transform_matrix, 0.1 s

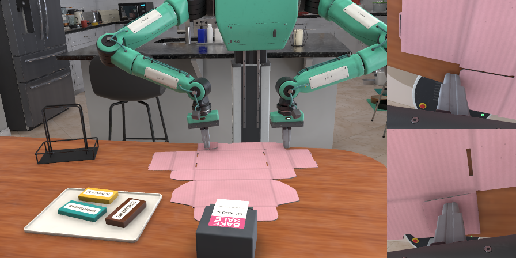R 412 -205 20, 1 9 -100, 0 -100 -9, 0. L 412 84 12, 0 2 -100, -1 -100 -2, 0. Base. Camera 1712 -164 542, -94 -6 -33, -5 100 -5
right matrix: 1.000 -0.004 0.008 0.412 -0.005 -0.996 0.095 -0.205 0.008 -0.095 -0.995 0.020; gripper: 0.000
left matrix: 1.000 -0.010 0.002 0.412 -0.010 -1.000 0.024 0.084 0.002 -0.024 -1.000 0.012; gripper: 0.000
base: 0.000 0.000 0.000

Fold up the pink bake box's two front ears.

right matrix: 1.000 -0.004 0.008 0.412 -0.005 -0.995 0.096 -0.204 0.007 -0.096 -0.995 0.015
left matrix: 1.000 -0.011 0.003 0.413 -0.011 -1.000 0.008 0.074 0.003 -0.008 -1.000 0.015
